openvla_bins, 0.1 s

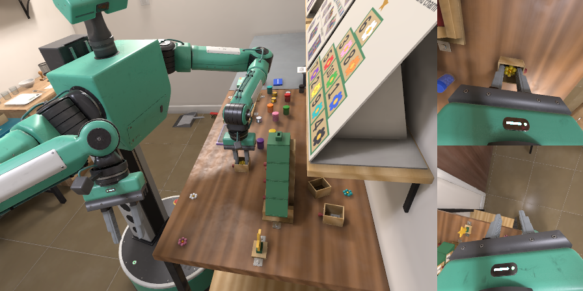R -187 184 561, 20 96 20, -98 21 -3, 40. L 89 61 1018, 14 80 59, -96 -3 28, 27. Base. Camera 697, -14 -79 -59

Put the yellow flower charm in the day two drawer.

128 128 128 128 128 128 92 128 129 129 128 128 128 0 128 128 128
